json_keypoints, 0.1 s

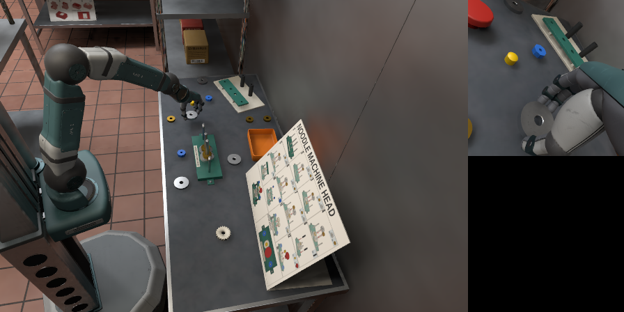R 548 204 47, 0 0 -100, 93 36 0, 45, tips 15 14 124, 24 74 125, 6 74 125. Base. Camera 193 -738 883, 36 58 -73, 89 -46 7
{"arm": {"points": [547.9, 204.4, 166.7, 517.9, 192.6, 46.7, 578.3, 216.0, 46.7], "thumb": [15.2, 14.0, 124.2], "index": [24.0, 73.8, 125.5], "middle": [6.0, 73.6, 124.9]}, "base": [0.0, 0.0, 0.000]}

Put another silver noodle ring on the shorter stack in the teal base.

{"arm": {"points": [545.3, 174.5, 207.2, 521.8, 166.8, 87.2, 569.1, 182.1, 87.2], "thumb": [16.5, 30.5, 121.6], "index": [22.9, 64.6, 123.6], "middle": [6.0, 66.2, 123.0]}}
